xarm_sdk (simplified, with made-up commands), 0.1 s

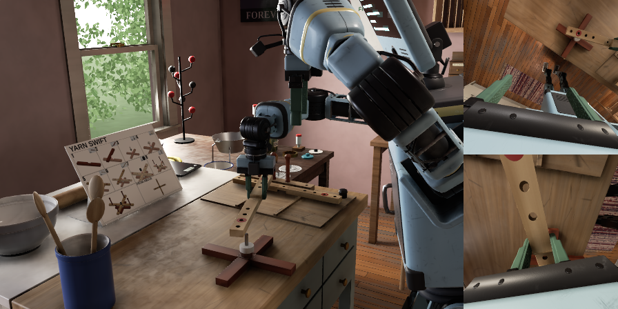R 471 -93 139, -1 1 -100, -100 1 1, 35. L 307 272 464, 0 0 -100, 0 -100 0, 110. Base. Camera 212 1215 645, 24 -93 -27, -97 -24 -3
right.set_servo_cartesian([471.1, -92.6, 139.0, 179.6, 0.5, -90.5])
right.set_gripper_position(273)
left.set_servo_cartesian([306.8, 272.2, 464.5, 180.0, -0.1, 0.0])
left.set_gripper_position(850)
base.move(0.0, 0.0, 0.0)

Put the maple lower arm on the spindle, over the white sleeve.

right.set_servo_cartesian([467.5, -47.8, 145.1, 179.6, 0.4, -99.0])
right.set_gripper_position(0)
left.set_servo_cartesian([306.8, 272.3, 464.4, 180.0, -0.1, 0.0])
base.move(-0.2, -0.1, 0.0)
